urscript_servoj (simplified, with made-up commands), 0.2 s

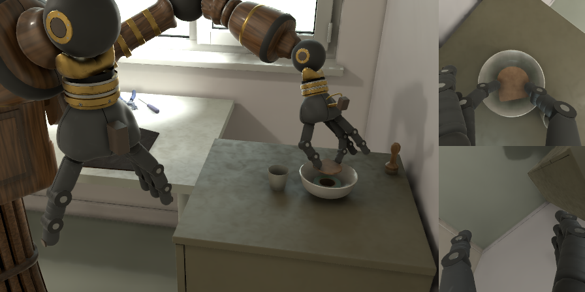R joints 112 -21 4 9 -115 -67, 666 16 257, 0 0 -100, 0 100 0, 126, tips 0 -75 145, 23 74 147, 0 74 147, -23 74 147. L joints -24 121 79 -39 49 -126, 599 596 85, 44 -13 -89, -31 -95 -2, 37, tips 0 29 145, 23 -87 141, 0 -26 147, -23 -87 141. Torso joints 637. Camera 1117 -204 598, -66 59 -46, 67 74 0
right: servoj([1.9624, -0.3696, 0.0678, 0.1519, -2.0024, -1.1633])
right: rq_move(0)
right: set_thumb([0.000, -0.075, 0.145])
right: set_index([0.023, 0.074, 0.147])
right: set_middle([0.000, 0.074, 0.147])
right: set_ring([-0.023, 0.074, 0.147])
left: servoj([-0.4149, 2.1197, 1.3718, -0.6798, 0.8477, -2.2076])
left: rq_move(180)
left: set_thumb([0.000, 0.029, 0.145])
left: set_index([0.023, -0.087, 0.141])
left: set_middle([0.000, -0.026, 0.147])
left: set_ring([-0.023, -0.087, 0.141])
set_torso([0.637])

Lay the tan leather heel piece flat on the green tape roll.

right: servoj([1.9688, -0.3689, 0.0573, 0.1541, -1.9976, -1.1641])
left: servoj([-0.4180, 2.1181, 1.3762, -0.6840, 0.8409, -2.2044])
left: rq_move(209)
left: set_thumb([0.000, 0.025, 0.144])
left: set_index([0.023, -0.089, 0.139])
left: set_middle([0.000, -0.020, 0.146])
left: set_ring([-0.023, -0.089, 0.139])
